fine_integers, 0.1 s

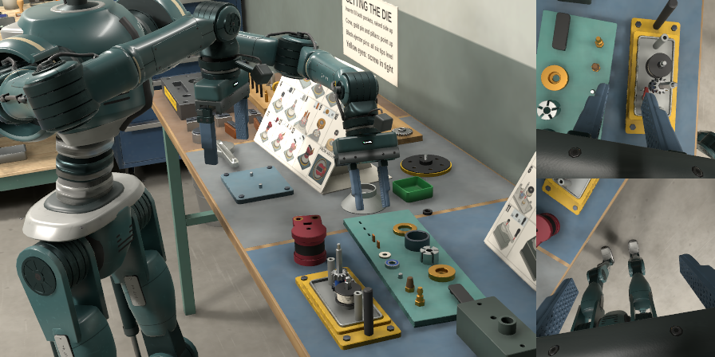R 392 -139 326, 0 0 -100, 0 -100 0, 110. L 598 11 177, 24 -39 -89, -85 -52 0, 37. Base. Camera 1017 -1347 832, -38 84 -39, 92 39 -6
39239,-13935,32628,-31407,7,13,11000,59755,1145,17725,24855,-13981,6024,3667,0,0,0

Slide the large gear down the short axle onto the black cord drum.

39230,-13951,32641,-31409,8,14,11000,62251,6048,17928,25509,-13032,6058,3667,-1,-2,-1
